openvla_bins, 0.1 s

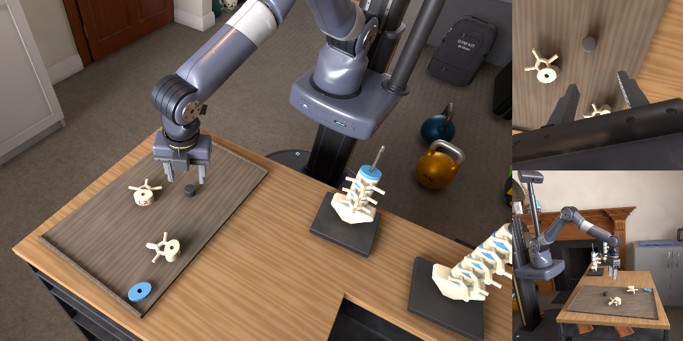R -156 13 773, -9 60 79, 100 7 6, 58. Base. Camera 716, 9 -68 -73

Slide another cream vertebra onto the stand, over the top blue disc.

108 129 134 121 123 123 134 128 128 128
